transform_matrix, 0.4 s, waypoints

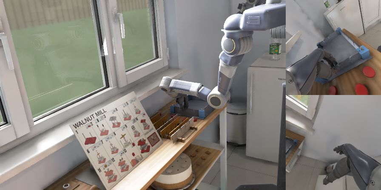R 460 -374 422, 0 0 -100, 100 0 0, 96, tips 15 -12 123, 21 106 124, 4 106 125, -13 107 122, -28 104 102. L 488 126 44, -4 -11 -99, -24 97 -10, 7, tips 15 -36 124, 24 -58 126, 6 -58 125, -10 -40 65, -22 -39 59. Base. Camera -590 1290 706, 74 -59 -33, -65 -75 -10
right matrix: 0.000 1.000 -0.002 0.460 1.000 0.000 0.003 -0.374 0.003 -0.002 -1.000 0.422; gripper: 0.096; thumb: 0.015 -0.012 0.123; index: 0.021 0.106 0.124; middle: 0.004 0.106 0.125; ring: -0.013 0.107 0.122; little: -0.028 0.104 0.102
left matrix: -0.970 -0.240 -0.037 0.488 -0.235 0.965 -0.115 0.126 0.063 -0.103 -0.993 0.044; gripper: 0.007; thumb: 0.015 -0.036 0.124; index: 0.024 -0.058 0.126; middle: 0.006 -0.058 0.125; ring: -0.010 -0.040 0.065; little: -0.022 -0.039 0.059
base: 0.000 0.000 0.000

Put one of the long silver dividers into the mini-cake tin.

right matrix: 0.000 1.000 -0.001 0.460 1.000 0.000 0.002 -0.374 0.002 -0.001 -1.000 0.422
left matrix: -0.964 -0.262 -0.035 0.487 -0.256 0.960 -0.114 0.128 0.063 -0.101 -0.993 0.078; thumb: 0.014 -0.036 0.124; index: 0.024 -0.059 0.126; little: -0.022 -0.039 0.060
